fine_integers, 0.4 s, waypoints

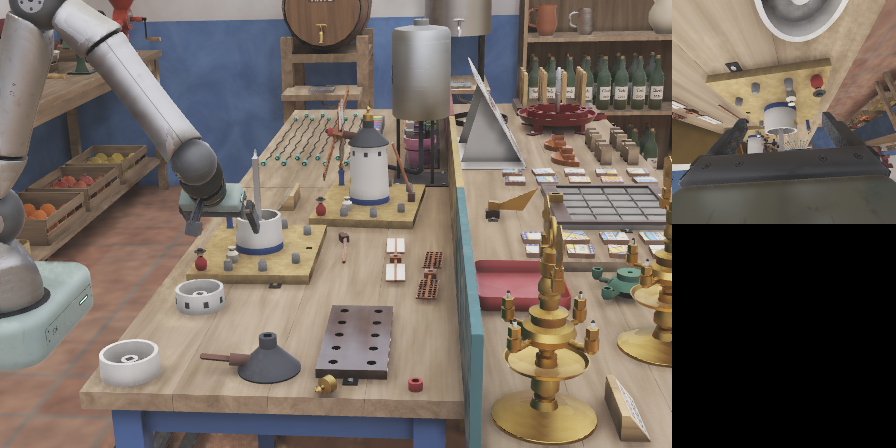R 413 183 126, 5 68 -73, -100 7 0, 108. Base. Camera 795 -1416 647, -10 95 -31, 99 10 -3
41267,18282,12588,-17119,18309,6732,10796,0,0,0

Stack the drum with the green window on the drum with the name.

38351,3749,11207,-17442,18129,6926,10796,-8,3,1
